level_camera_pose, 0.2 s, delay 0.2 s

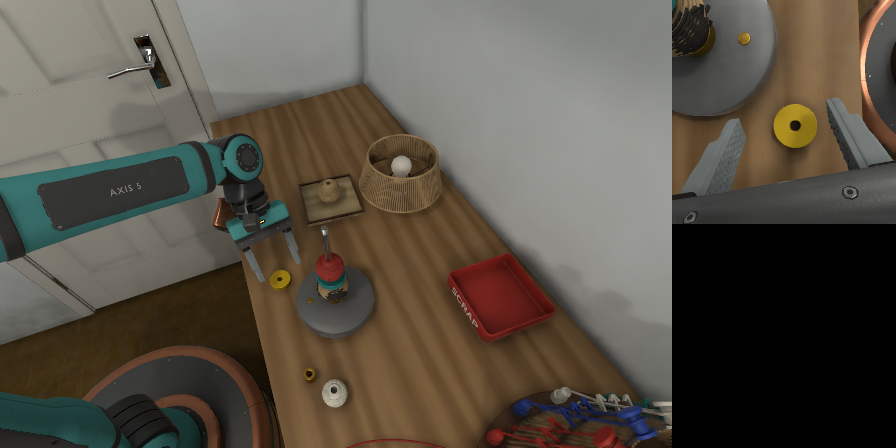R -158 580 392, 23 88 -41, -87 0 -50, 68. Camera 1441, -6 76 65, 100 7 0
R460645348523588459413500450068

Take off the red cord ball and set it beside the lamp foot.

R476623344523588459413500450068
